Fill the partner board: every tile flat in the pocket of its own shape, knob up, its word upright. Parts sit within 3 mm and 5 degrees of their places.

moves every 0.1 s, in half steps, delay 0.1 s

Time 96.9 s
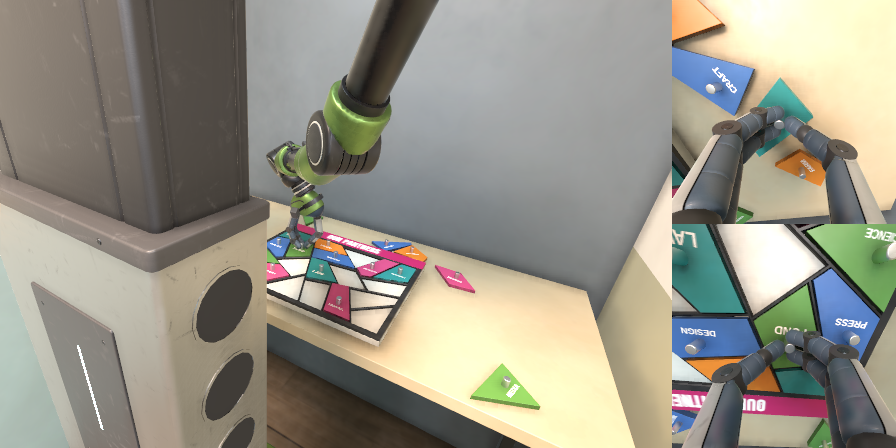C523 R488607454497600499404497527001t500492645i512511646m488510647e506525384 L420604484500600500427500569001t500509645i512492647m488490647e429541386

Rt500488500i500508500m500509500
Rt500490501
Rt500493501i500502500
Rt500495501m500501500
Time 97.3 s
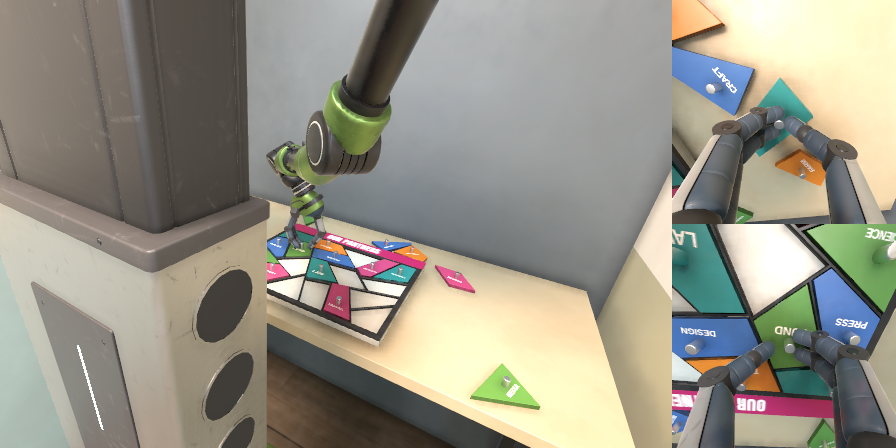C523 R488607454497600499404497527021t500481645i512519646m488518646e506525384 L420604484500600500427500569001t500509645i512492647m488490647e429541386

Rt500496501
R502498498
R502494498 L500496498
R502482498t500498501 L501486496500502500500
R504470499t500500501 L505476495500504500500
R516460501500494500500t500503500 L524464485500510500500
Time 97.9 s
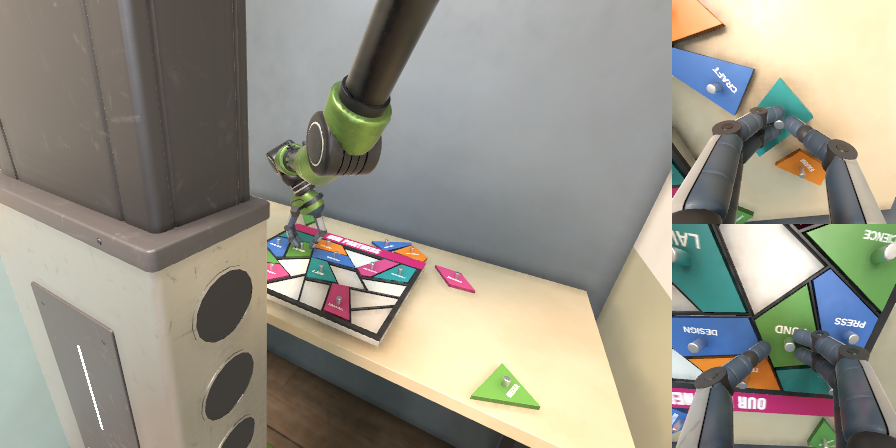C523 R488606454497600499404497527025t500477646i512518647m488519646e506525383 L420604484500600500428500569001t500509645i512492647m488490647e429541385

R535458503500486500500 L546460475500520500500
R576468512500470500500t500503499 L577470456500536498500
R616478518502456500500 L604482439500550498500
R651490523502444498500 L626492426499564496500
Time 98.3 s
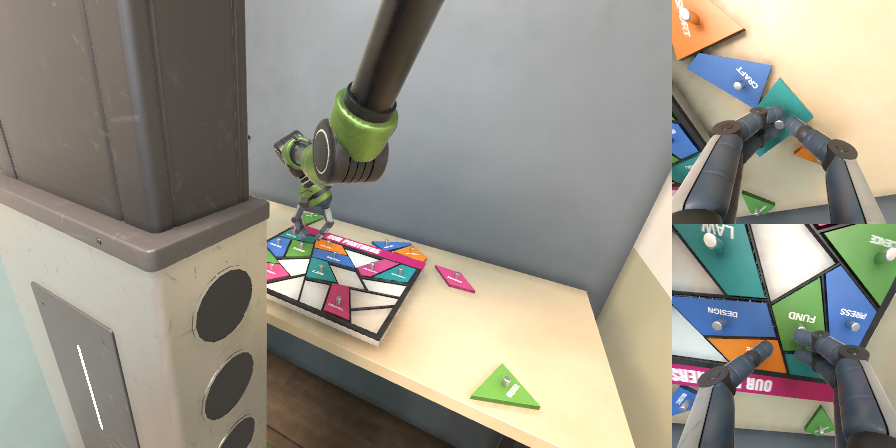C523 R495600456496600498402497518022t500480646i512518647m488519646e509527380 L428598480500600500437500578001t500509645i512492647m488490647e428540381

R670494526504436497500 L638496416499572496500
R679496528504432497500 L647498406497578496500
R683498529504428497500 L649500396497582496500
R683498531503428495500 L649500385497586494500
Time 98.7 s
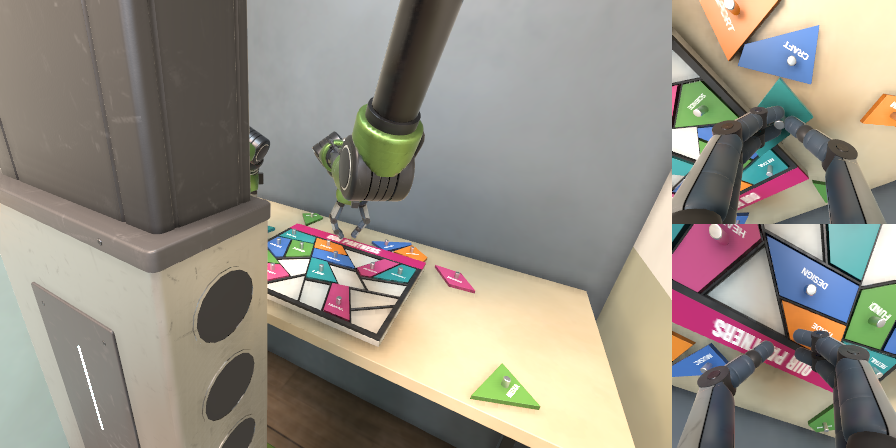C523 R522599460497600498401497483021t500480645i512518647m488519646e519532374 L450598467501600499472501596001t500509645i512492647m488490647e423539371

R683500531503426495500 L643500376497590494500
R679500530506426497500 L637500365495592495500
R673502529506430497500 L631498358495594497500
R645508525506440497500 L621500350495594497500
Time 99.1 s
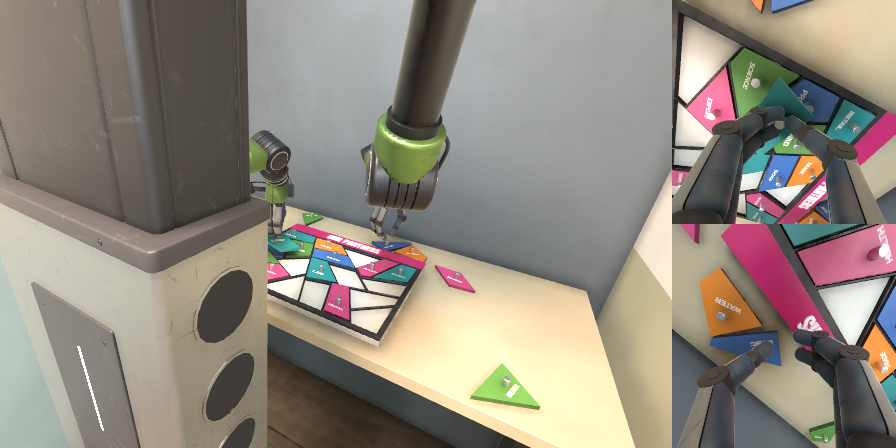C523 R551599466499600498416498445021t500480645i512518647m488519646e528534372 L473598447501600497521503598001t500509645i512492647m488490647e412537368

R612514519506454497500 L613498348495596497500
R567520511504470499500 L601500348495594497500
R536522505 L590502354493588497500
R513522502 L572506376494574499500
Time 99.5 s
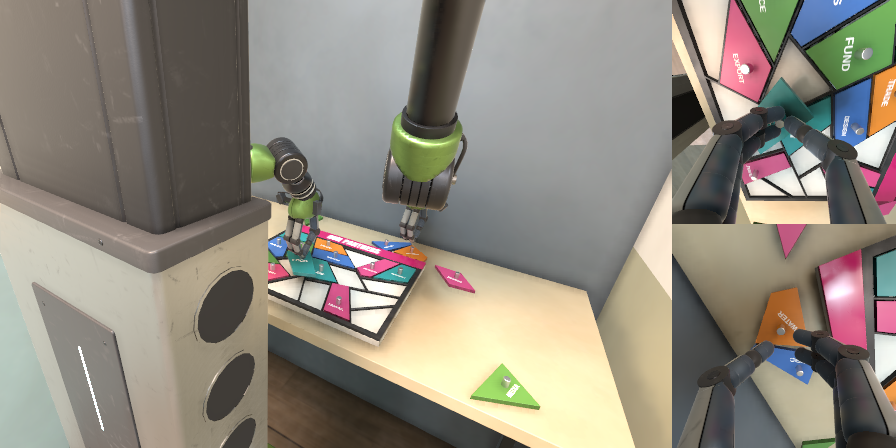C523 R568602469500600499433499426021t500480645i512518647m488519646e535533373 L491598424499600496567504574000t500509645i512492646m488490647e403536374

R502520500 L555510404496556499500
R500514498 L533512439496534499500
R500510498 L518514466498518498500
L508514486
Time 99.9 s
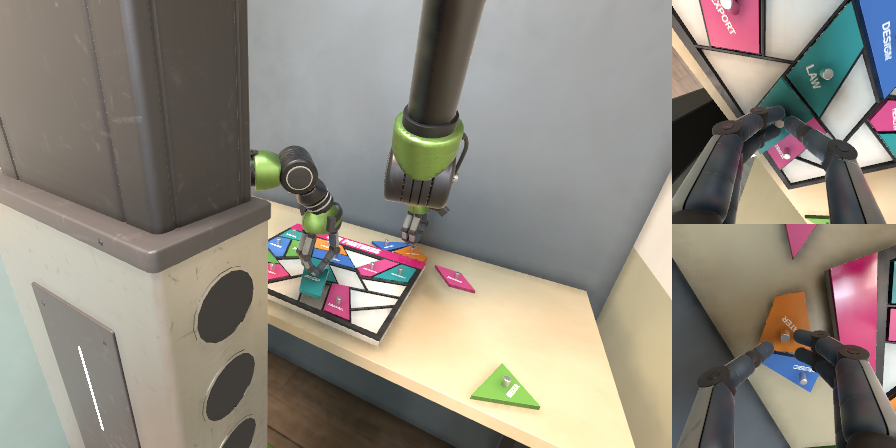C523 R569605469500600500434500425021t500480645i512518647m488519646e536532374 L499599409497600495586505551000t500509645i512492646m488490647e402537381

L501512496
L500508498
L500506498
hold
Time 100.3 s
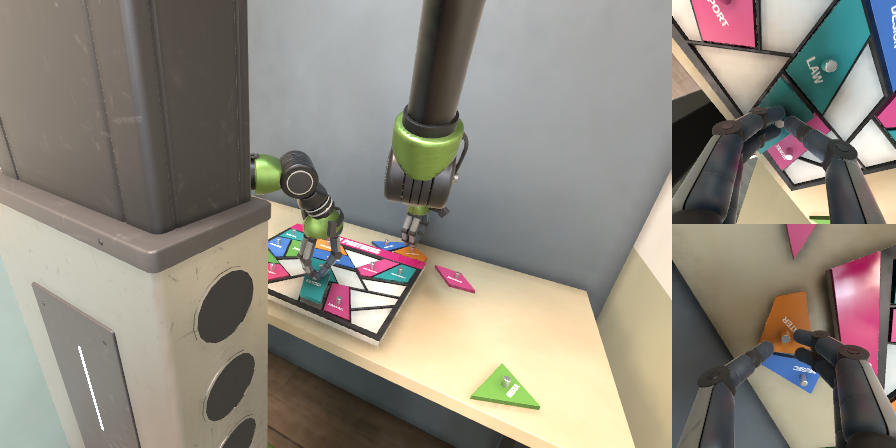C523 R569606469500600500434500425021t500480645i512518647m488519646e536532374 L500601408497600494587505549000t500509645i512492646m488490647e403537382

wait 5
R498498500 L498500498
hold
hold
hold
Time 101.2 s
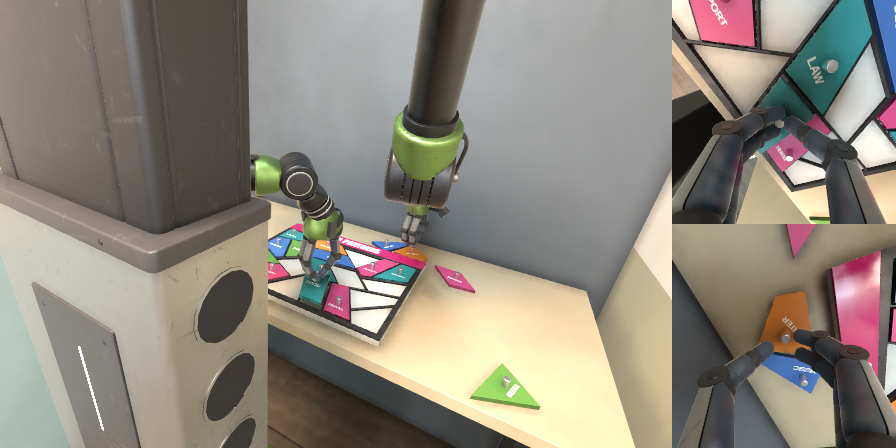C523 R569606469500600500434500425021t500480645i512518647m488519646e536532374 L500602408497600494587505549000t500509645i512492646m488490647e403537382

R500510498t500504500i500496500m500496500 L500506500498498498500
R499522496t500505500i500495500m500495500 L500512500496496499500
R501528496i500495500 L500516500496496499500
R500528498t500505500i500495500m500495500 L500518500496496499500
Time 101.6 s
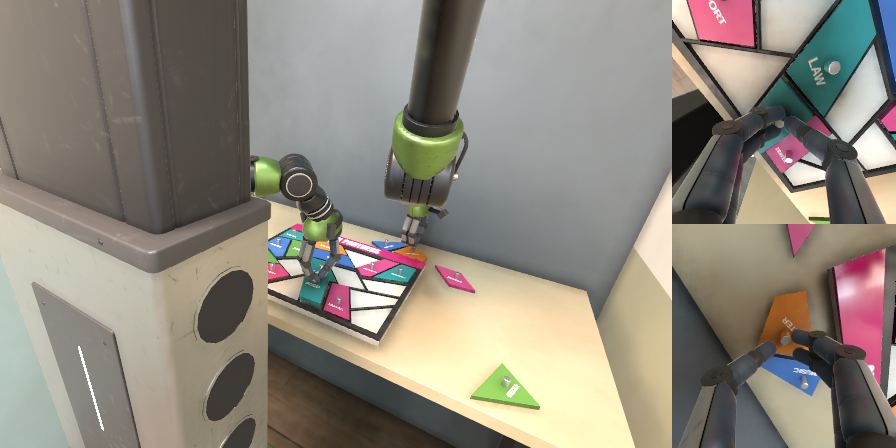C523 R569608469500600500434500425015t500484645i512515647m488516647e536532374 L500603408498600492586506550000t500509645i512492646m488490647e403537381

R500520498t500505500i500495500m500495500 L500516500
R500512498t500505500i500495500m500495500 L500514498
Rt500505500i500495500m500495500 L500510498
Rt500505500i500495500m500495500 L500508500
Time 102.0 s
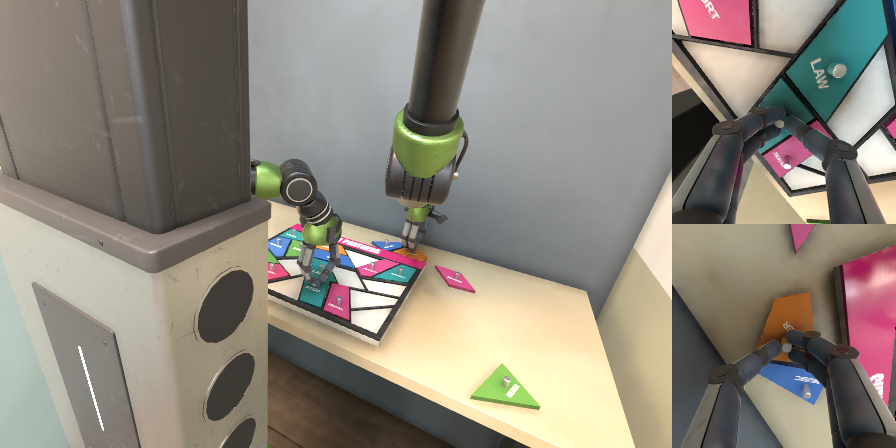C523 R569611469500600500434500425004t500489645i512510647m488511647e536531375 L500606408498600491586506551000t500509645i512492646m488490647e403537381

Rt500499500i500494500m500495500 L498506500
Rt500502499i500498499m500498499 L498506498
Rt500503498i500498498m500498498 L497506496
Rt500506498i500498498m500498498 L499506494
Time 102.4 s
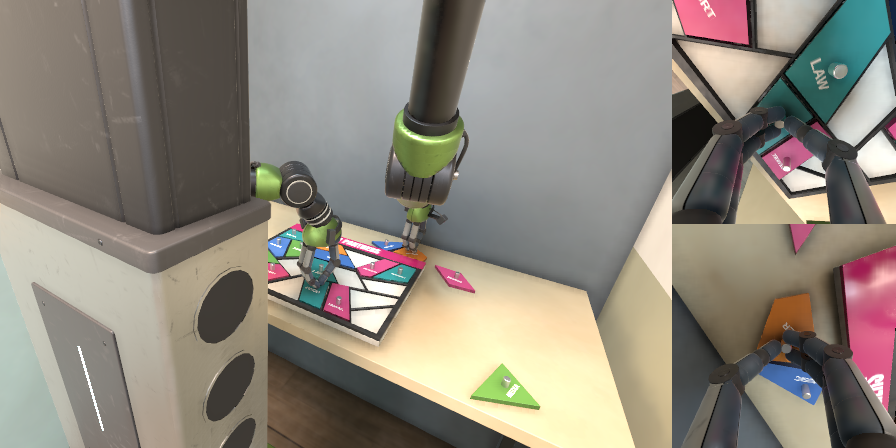C523 R569611469500600500434500425002t500489646i512507647m488508647e536531375 L500607408498600491586506551000t500509645i512493646m488490647e404537381

L499504496
L502504498
R500490498 L500502498
R500478498
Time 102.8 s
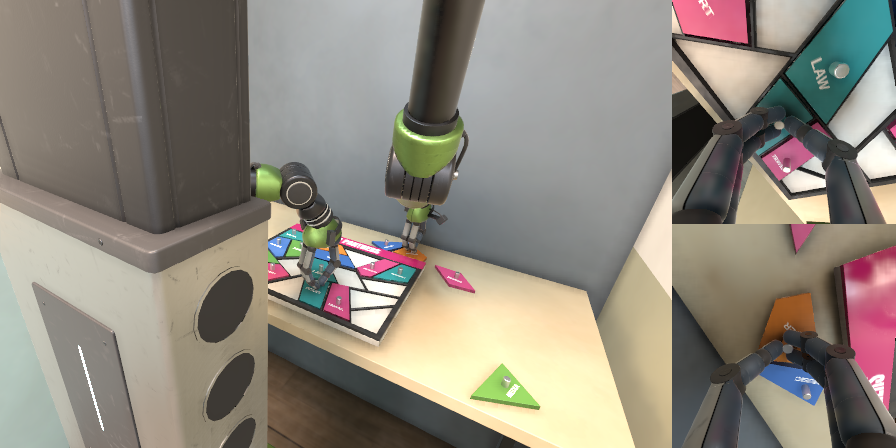C523 R569611469500600500434500425000t500491645i512508647m488509646e536531375 L500607408498600491586506551000t500508645i512493646m488490647e404537381

R500464498
R500456498 L498502498
R498464498
R500476498
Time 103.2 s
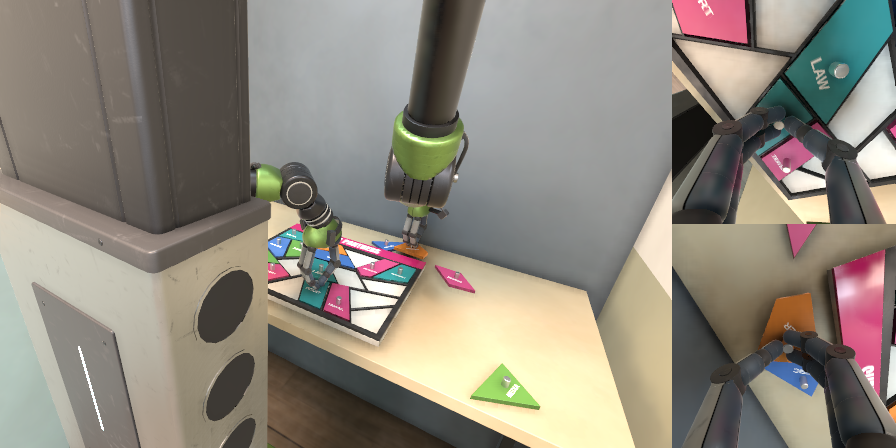C523 R569606469500600500433500425000t500491645i512508647m488509646e536532374 L500607408498600491586506551000t500508645i512493646m488490647e404537381

hold
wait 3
Lt500499499i500499500m500501499
Lt500504500i500495500m500497499
Lt500509501i500490501m500493500
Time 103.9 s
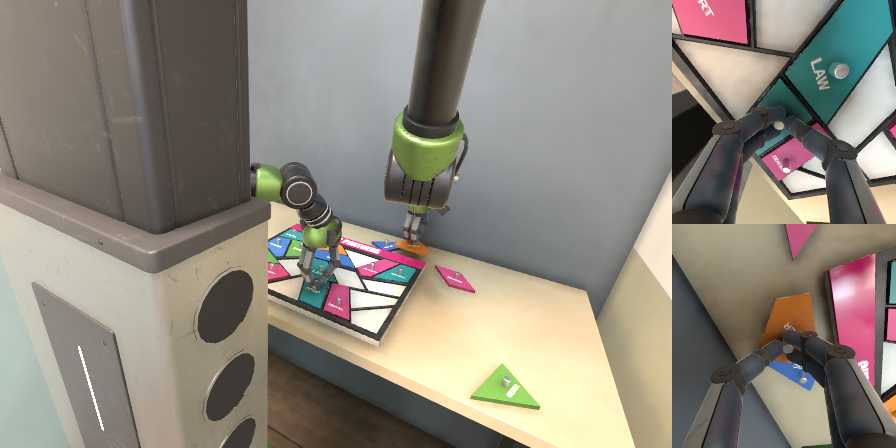C523 R569604469500600500434500425000t500491645i512508647m488509646e536532373 L500607408498600491586506551000t500508645i512493646m488490647e404537381

Lt500511501i500489501m500492500
Lt500511501i500491501m500493501
L500500498t500510501i500496500m500496500
Lt500509501
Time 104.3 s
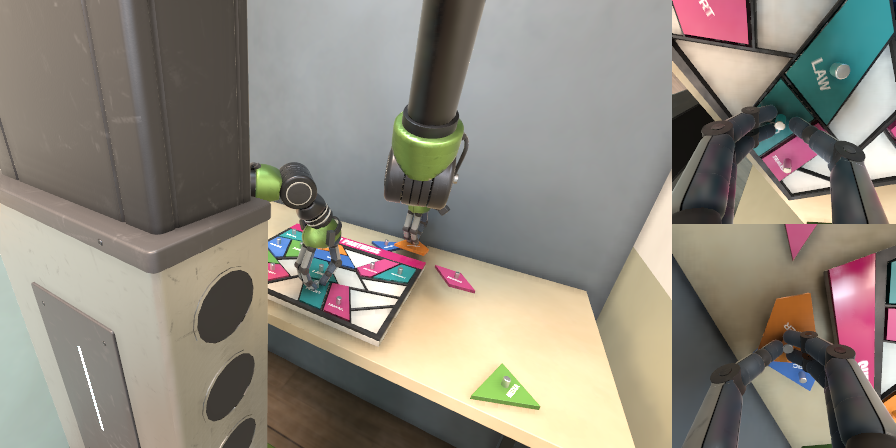C523 R569604469500600500434500425000t500491645i512508647m488509646e536532373 L500607408498600491586506551015t500515645i512483647m488483646e404537381

Lt500508501
L500500498t500506501
L500498498
L500490498
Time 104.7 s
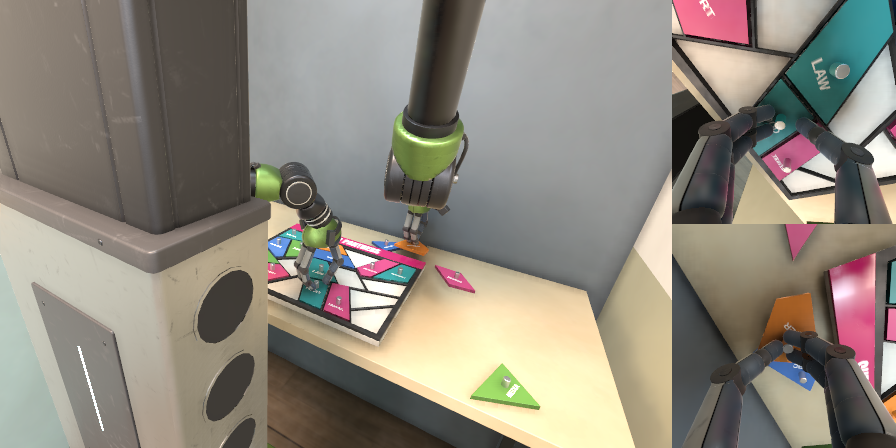C523 R569604469500600500434500425000t500491645i512508647m488509646e536532373 L500607408498600491586506551024t500522645i512482647m488481646e403537381

L500478498t500502501
R498492498 L495466505500494500500t500498501
R495482497 L489458518502482500500t500496500
R486470492500502500500 L472462546502458500500t500496500
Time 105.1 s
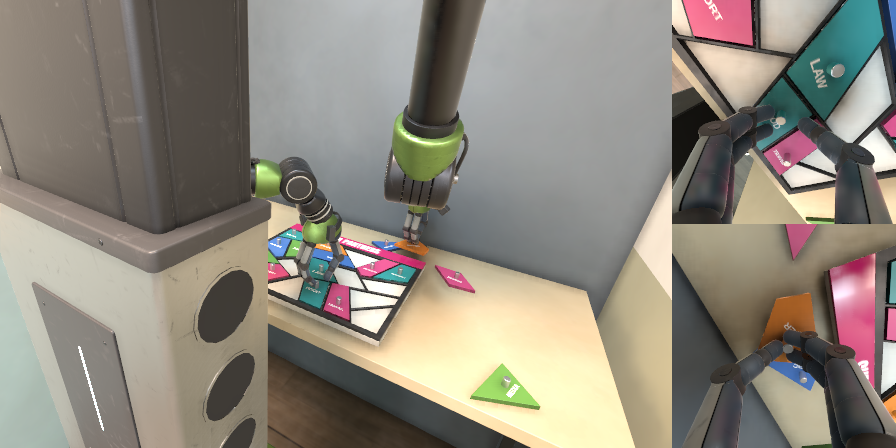C523 R569604469500600500434500425000t500491645i512508647m488509646e536532373 L500604409499600491585506552025t500524646i512482647m488481646e403537381

R471464485500506500500 L455472582502426500500
R447466478500512500500 L435484615502396502500
R420476467500516500500 L421492638504374501500t500499500
R402488458498520500500 L411496652505364503500
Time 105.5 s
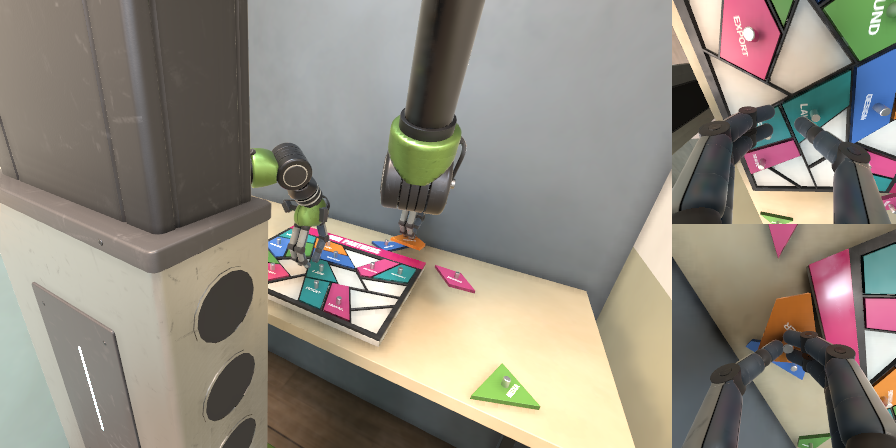C523 R564599467500600500431500428000t500491645i512508647m488509646e534534371 L492599422502600491557506582022t500520646i512482647m488481646e402536377

R391496452498522500500 L405498659505358503500
R386500451498522500500 L401500660505360505500
R385500451498522500500 L399500660505362507500
R385500451498520500500 L397500659503366507500
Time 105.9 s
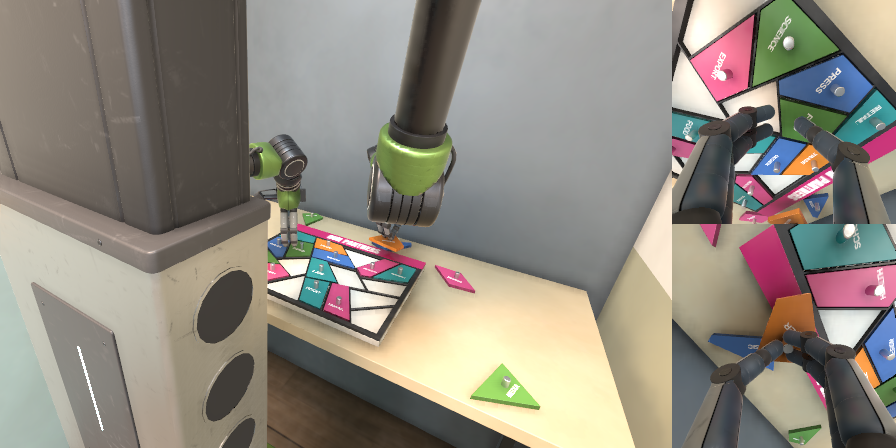C523 R546598460500600500423500437000t500491645i512508647m488509646e528536363 L478599447506600495484506599022t500520646i512481647m488481646e412538374

R385500451498518502500 L394498657503368507500
R385500451498518502500 L391498654502372508500
R383498452498516502500 L393498651502378508500
R382498450498516500500 L392498647500384508500
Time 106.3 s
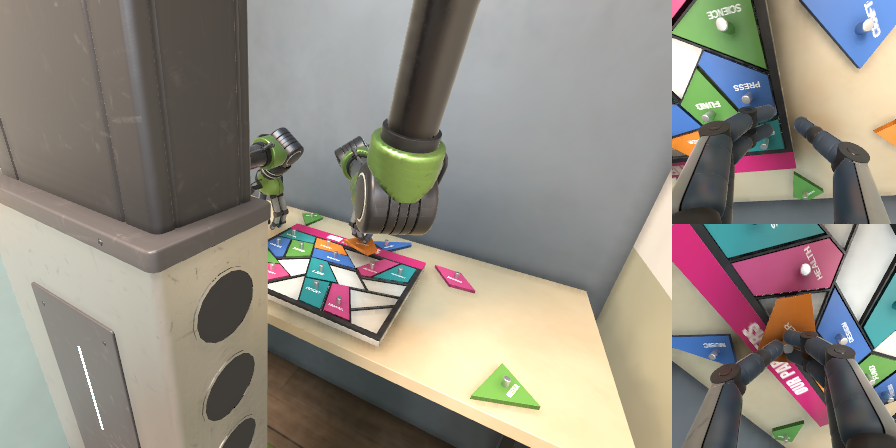C523 R528598452499600499416499445000t500491645i512508647m488509646e524538357 L461600473505600500422504563022t500520646i512481647m488481646e426540384

R382500450498516502500 L394496645499388506500
R384500449498514502500 L395496641499392506500
R385500451498514502500 L398498636497398507500
R386500451498512502500 L409502620497410505500
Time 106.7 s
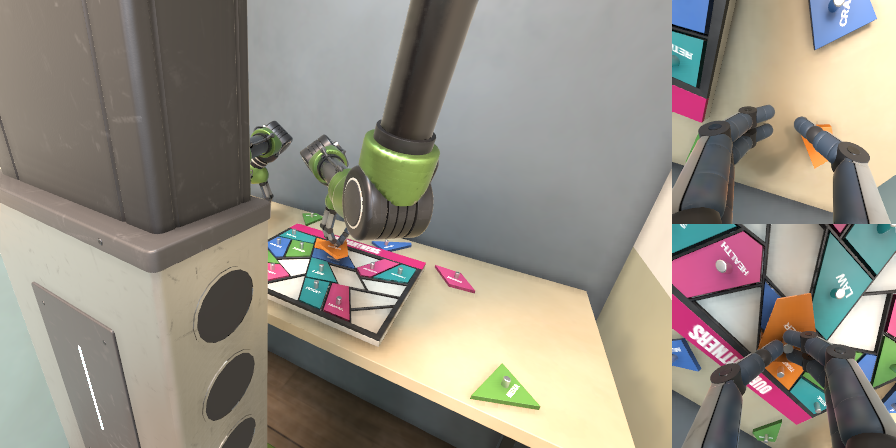C523 R509598444499600499412498453000t500491645i512508647m488509646e521539354 L444600496502600501400502506022t500520646i512481647m488481646e435538408

R388500450498512502500 L427508596499430504500
R400502456498510502500 L449514565498452502500
R419506463498508502500 L472520534500474502500
R446510474 L488520512
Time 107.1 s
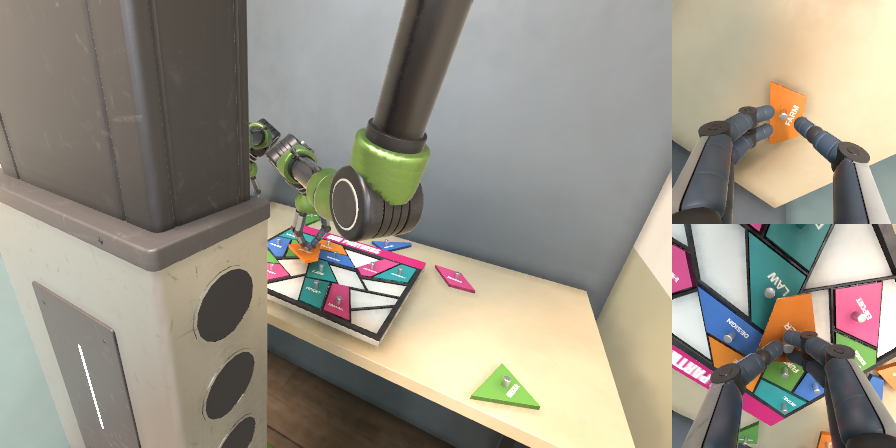C523 R491599437498600499409498458000t500491645i512508647m488509646e517538353 L432602511500600500405500468022t500520646i512481647m488481646e436530431

R470514483 L496520503
R488512492500502500500 L500514500
R497512496 L502510500
R500510498 L502506498
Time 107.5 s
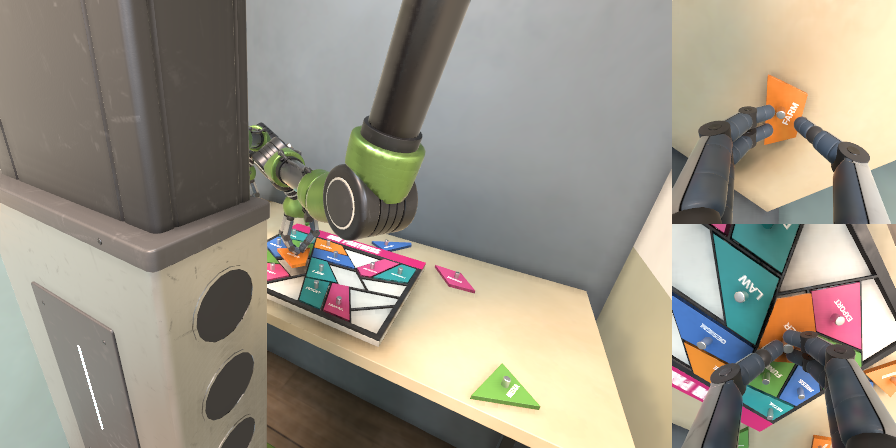C523 R486601435498600498408497460000t500491645i512508647m488509646e515538354 L431605513500600500406500465022t500520646i512481647m488481646e436528435

L502504498500500500500
R500504498
hold
hold
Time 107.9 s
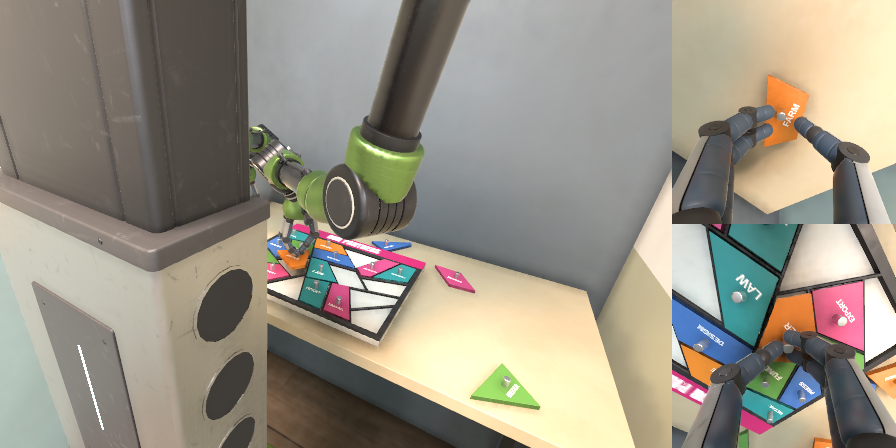C523 R486602435498600498408498460000t500491645i512508647m488509646e515538354 L432606513500600500406500465022t500520646i512481647m488481646e436527436

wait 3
L499496496
L501496496
L501496496
hold
